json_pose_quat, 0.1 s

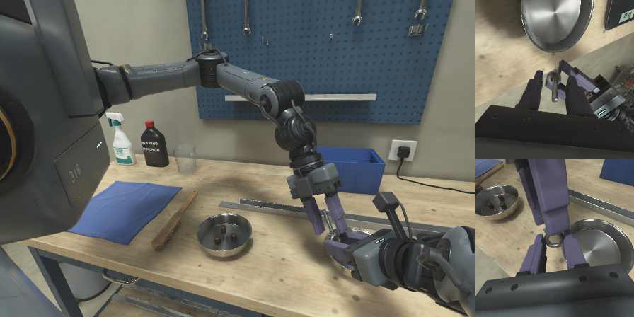R 517 -133 108, -3 86 -51, 99 9 10, 31. L 511 -108 135, 14 -50 -85, 48 -72 50, 38. Base. Camera 232 -416 452, 26 89 -38, 95 -30 -5
{"right": {"position": [0.517, -0.133, 0.108], "rotation": [0.334, -0.566, -0.659, -0.365], "gripper": 0.031}, "left": {"position": [0.511, -0.108, 0.135], "rotation": [0.271, 0.927, 0.260, 0.001], "gripper": 0.038}, "base": [0.000, 0.000, 0.000]}

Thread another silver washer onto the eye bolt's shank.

{"right": {"gripper": 0.001}, "left": {"gripper": 0.040}}
